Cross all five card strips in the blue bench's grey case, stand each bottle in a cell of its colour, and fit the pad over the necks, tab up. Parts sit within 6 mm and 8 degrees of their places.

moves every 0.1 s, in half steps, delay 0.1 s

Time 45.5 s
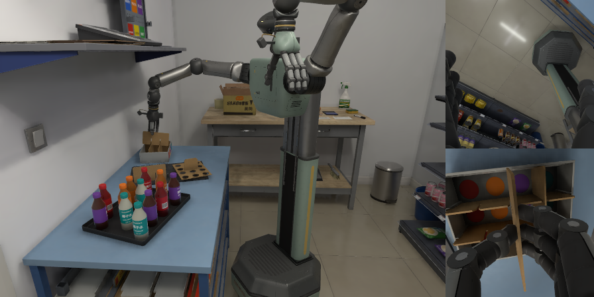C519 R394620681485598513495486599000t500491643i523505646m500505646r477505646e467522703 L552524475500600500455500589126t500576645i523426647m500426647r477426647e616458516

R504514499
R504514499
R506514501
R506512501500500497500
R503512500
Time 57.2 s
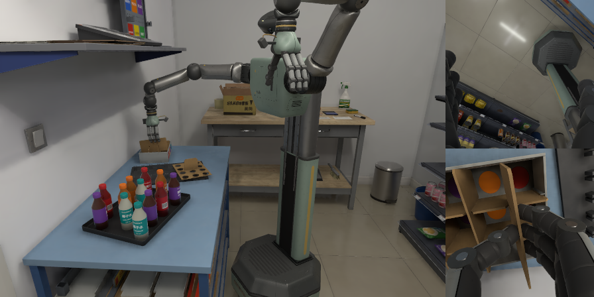C519 R401629667506599487502487401000t500492643i523504647m500506647r477508647e463530697 L552525475500600500455500589126t500576645i523426647m500426647r477426647e615458516

R507534502499500506500
R507532502499500506500i500485492m500485492
R504528502
R503524500
R502518499
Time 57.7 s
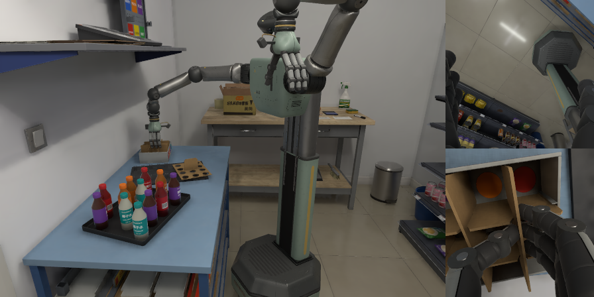C519 R402637668502599486503486401000t500492643i523505647m500506647r477507647e464534699 L552524475500600500455500589126t500576645i523426647m500426647r477426647e616458516

R502512499
R504508499
hold
hold
hold
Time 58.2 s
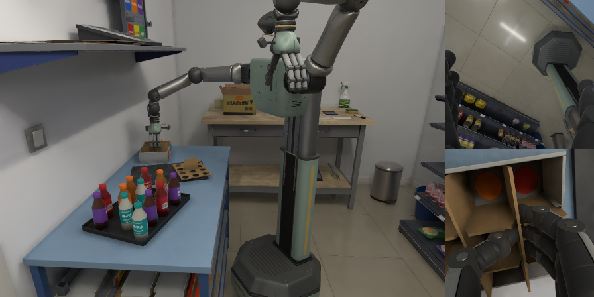C519 R402639668502599486503486401000t500492643i523505647m500506647r477507647e464535699 L552524475500600500455500589126t500576645i523426647m500426647r477426647e615458516

R502500499t500516492i500488494m500488495r500490496
R502496499t500505498i500496499m500496499r500497499
Rt500499500i500501500m500501500r500501500
hold
Ri500501499m500501499
